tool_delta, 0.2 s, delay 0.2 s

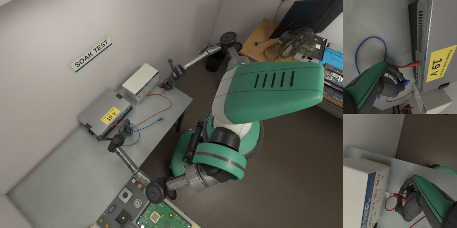R -51 998 653, -82 46 -33, 33 86 38, 0, tips 17 35 106, 19 55 108, 7 45 62, -10 43 56, -22 42 51. L -252 989 380, 19 11 98, 1 -99 11, 5, tips 15 -38 124, 24 -57 125, 6 -58 125, -10 -43 56, -22 -41 51. Base. Camera 1059, 3 91 41, 100 -4 0

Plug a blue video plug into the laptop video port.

R500500500500500500501t501505498i501495497m500500500r500500500l501500501 L503499499498504498495t502477491i498512496m500510495r500501500l500500500 B500500500
